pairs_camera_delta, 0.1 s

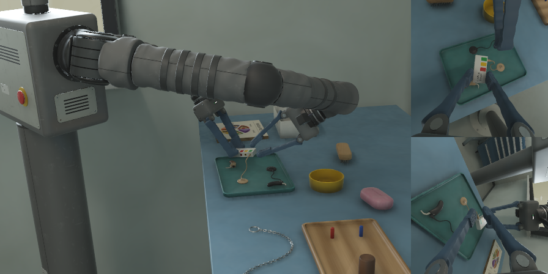R 143 29 1509, -80 52 30, -56 -82 -7, 16. L 84 33 1587, 53 85 4, -43 31 -85, 31. Camera 640, -6 -94 -34

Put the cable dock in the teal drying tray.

R: position x=+29 y=-16 z=-35 rotation rx=-0.1 ry=-0.1 rz=+0.0 | L: position x=+18 y=+15 z=+10 rotation rx=+0.7 ry=-1.2 rz=+3.3 grip=-31
